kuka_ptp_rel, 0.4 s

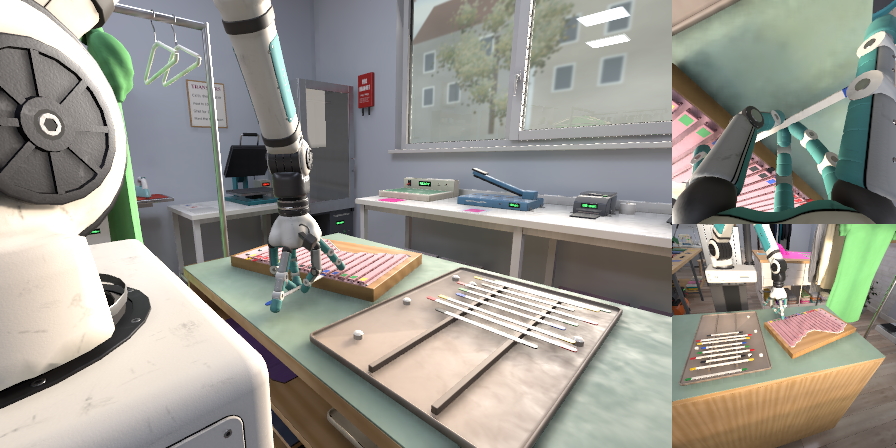R joints -39 30 114 -2 33 -68, 446 305 39, 4 1 -100, -30 95 0, 10, tips 0 -12 147, 109 -36 132, 8 11 146, -7 11 147, -106 -35 135. Torso joints 706. Base. Camera 100 -234 299, 62 75 -21, 77 -64 -2

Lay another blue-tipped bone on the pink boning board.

PTP_REL {A1 1.65, A2 3.69, A3 -6.95, A4 -0.15, A5 2.68, A6 -1.65}
GRIP(0.0)
